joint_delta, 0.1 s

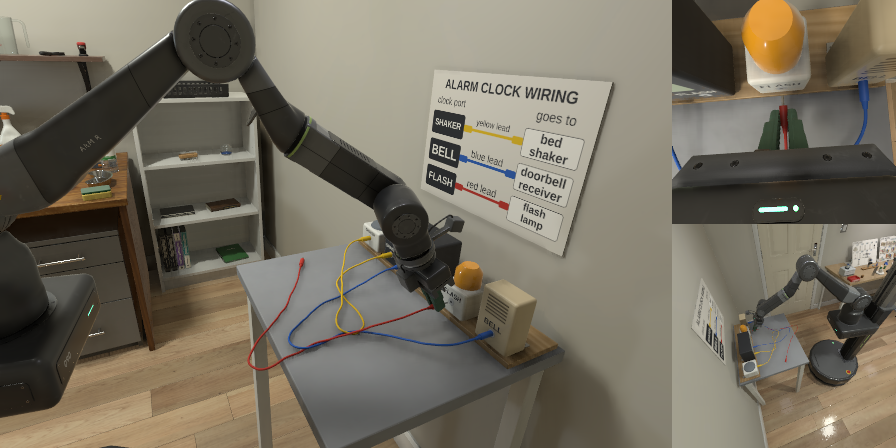R joints 2 66 57 11 30 -20, 800 -74 53, 46 8 -89, 16 -99 0, 9. Torso joints 478. Base. Camera 427 -626 489, 27 88 -40, 96 -28 2

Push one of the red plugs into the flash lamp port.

R499504496500500500491 B500500500
